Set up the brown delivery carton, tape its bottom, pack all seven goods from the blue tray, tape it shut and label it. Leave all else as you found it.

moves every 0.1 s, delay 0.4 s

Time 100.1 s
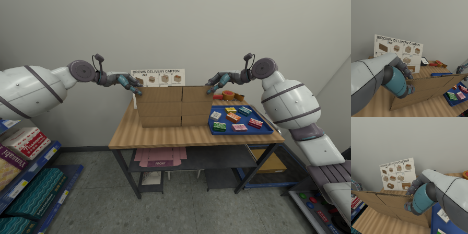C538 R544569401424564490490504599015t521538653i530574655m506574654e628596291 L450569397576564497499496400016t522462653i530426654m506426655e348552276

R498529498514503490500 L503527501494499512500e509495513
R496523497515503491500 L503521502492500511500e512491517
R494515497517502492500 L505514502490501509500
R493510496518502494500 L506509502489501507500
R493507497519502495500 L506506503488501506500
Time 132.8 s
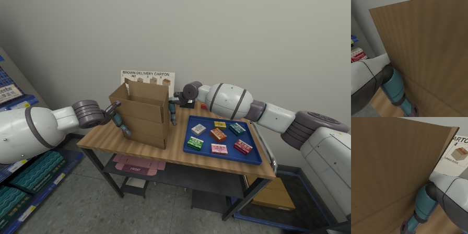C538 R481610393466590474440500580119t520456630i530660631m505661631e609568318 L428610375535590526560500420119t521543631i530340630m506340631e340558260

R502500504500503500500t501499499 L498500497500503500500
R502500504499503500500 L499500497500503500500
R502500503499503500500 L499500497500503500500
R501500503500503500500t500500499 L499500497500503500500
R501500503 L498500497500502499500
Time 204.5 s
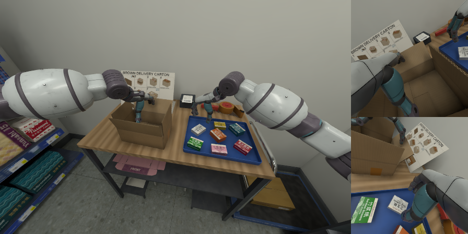C538 R536603385502600497436504577073t521511653i530605655m506605654e636577295 L458598382508600498481500402119t521542631i530343633m506339631e356538287

Lt500498502i500510507m500510507
Lt500498501i500505503m500504503
Lt500498501i500506503m500505503
Lt500495503
Lt500493504
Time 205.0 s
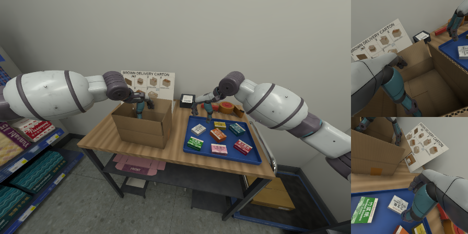C538 R536603385502600497436504577073t521511653i530605655m506605654e636577295 L458600381509600498482499402119t522525645i530359647m506359648e356539287

Lt500492502i500507502m500505501
Lt500499500i500500501m500501500
L500497500t500499502i500500501m500501501
L499485500500500498500t500496503i500502501m500503501
L498470501500500495500t500492504i500508502m500508501
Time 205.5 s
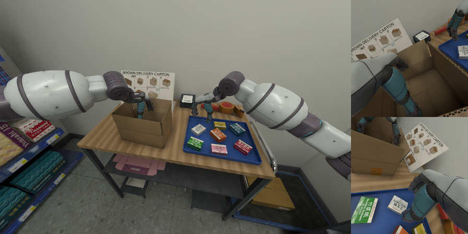C538 R536603385502600497436504577073t521511653i530605655m506605654e636577295 L458600382508600497481499402119t521520649i530368652m506367653e356539287

L495462501500500493500t500490502i500509501m500510500e493489491
L491463501499500493500t500490501i500507499m500511500e492487489
L481465504499500492500t500491500i500505498m500510500
L470466507498500491500t500491500i500506499m500510500
L457481508497500490500t500490500i500507500m500510500
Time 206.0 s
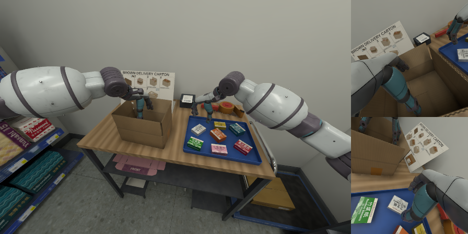C538 R536603385502600497436504577073t521511653i530605655m506605654e636577294 L458594382511599497481499402118t522513652i530377655m506372654e355537286

L451491510497500489500t500490500i500509500m500511500
L447499511498500488500t500489500i500510500m500511500e482511473
L446500511498500488500t500489500i500511500m500511500e485509476
L447501510498500489500t500490500i500505500m500505500
L449502510498500489500t500497500i500505500m500504500
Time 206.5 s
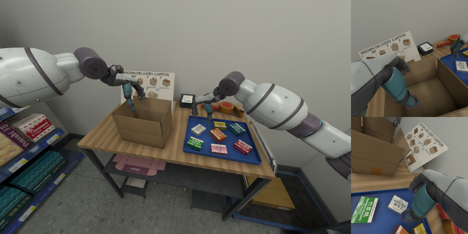C538 R536603385502600497436504577073t521511653i530605655m506605654e635577295 L447577384525597495481500402088t522497653i530388655m506390654e349534277

L451511508497499488500t500498500i500504500
L453518506497499487500i500502500m500501500
L458529503497500485500t500492499i500505499m500503499e494519487
L463534501497500485500t500498500i500501500m499500500
L478525500498500490500t500497500i500503500m500501500
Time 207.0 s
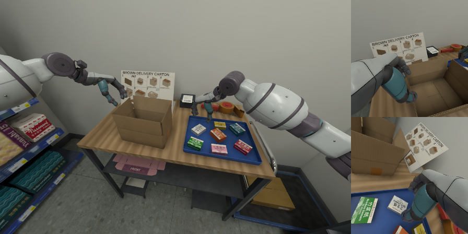C538 R536603385502600497436504577073t521511653i530605655m506605654e636577295 L421576389544589492481500402060t522482653i530401655m506403654e342540266

L492510500t500502500i500499500m500499500
Li500499500m500499500
L501500499
hold
R499511499
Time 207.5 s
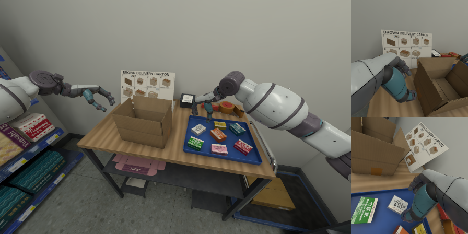C538 R536603385502600497436504577073t521511653i530605655m506605654e636577294 L402588390563577488481500402053t522478653i529405654m505405654e340549260

R497530496
R497542495
R499540497
R500533499
R500530499
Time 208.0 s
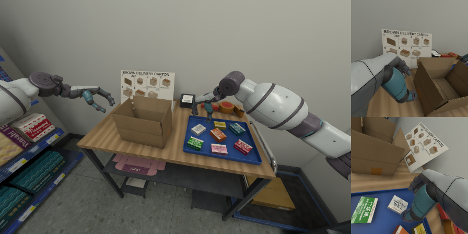C538 R536604385502600497436504577073t521511653i530605655m506605654e636578294 L402588390563577488481500402055t522479653i529404654m505404654e339549260

R499522499
L500500500
R500502500
hold
Rt500504500i500497500m500497500
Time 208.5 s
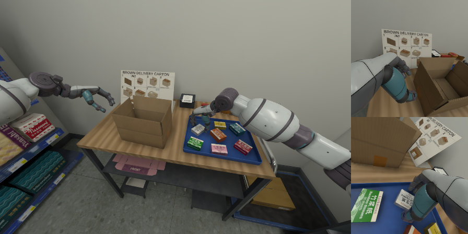C538 R535621384502600497436504577073t521511653i530605655m506605654e636585290 L402588390563577488481500402055t522479653i529404654m505404654e339549260

Rt500507500i500493500m500493500
Rt500510500i500491500m500490500
Rt500511500i500490500m500489500
Rt500510500i500490500m500489500
Rt500499500m500499500
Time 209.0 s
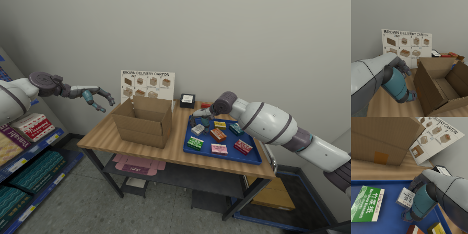C538 R535625384502600497436504577069t521513653i530603655m506603655e636586290 L402588390563577488481500402055t522479653i529404654m505404654e339549260

Rt500503499i500498499
Rt500509499i500497499m500500499
Rt501513498i500496499m500497499
Rt501511499i500494499
Rt501512498i500491499m500494499
